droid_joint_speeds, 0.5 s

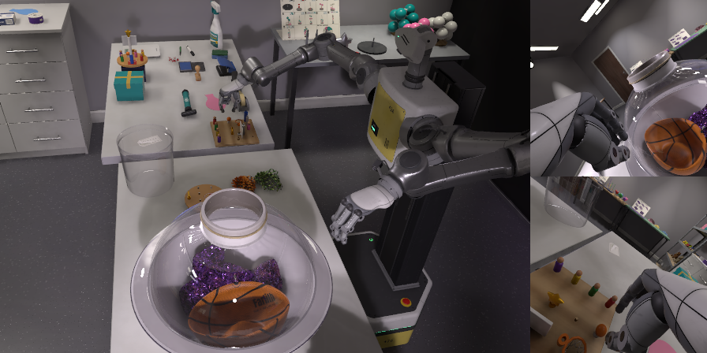R joints 12 87 -30 100 65 -36 28, 586 -603 81, 4 0 -100, 100 -1 4, 19, tips 15 26 134, 16 76 136, 7 47 80, -11 43 71. L joints 52 132 -64 134 39 -34 89, 505 550 397, 39 15 -91, -85 -31 -42, 8, tips 17 -38 134, 25 -62 136, 7 -63 135, -12 -64 131. Torso joints 660. Base. Camera 908 1289 1204, -21 -76 -62, -97 23 5

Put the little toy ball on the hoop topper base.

[0.00, -0.02, -0.01, -0.01, -0.03, 0.01, 0.00, 0.82, 0.000, 0.000, 0.000, 0.000, 0.000, 0.000, 0.000, 0.000, 0.000, 0.000, 0.000, 0.000, 0.00, 0.00, 0.00, 0.00, 0.00, 0.00, 0.00, 0.92, 0.000, 0.000, 0.000, 0.000, 0.000, 0.000, 0.000, 0.000, 0.000, 0.000, 0.000, 0.000, 0.000, 0.000, 0.000, 0.000]
